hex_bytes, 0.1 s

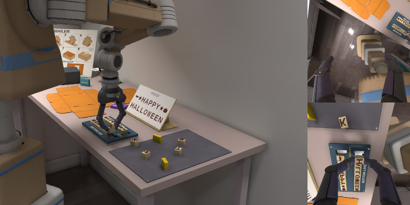R -142 465 1109, 0 100 0, -82 0 -57, 16, tips 0 -15 145, 0 18 147. L -519 147 1274, 0 100 0, 90 0 -44, 126, tips 0 75 146, 0 -74 147. Base. Camera 515, 0 32 95, 100 -1 0

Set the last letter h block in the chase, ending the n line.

800800800800800800FD8800800800800800800800800800800800800000800800800800800800800800800
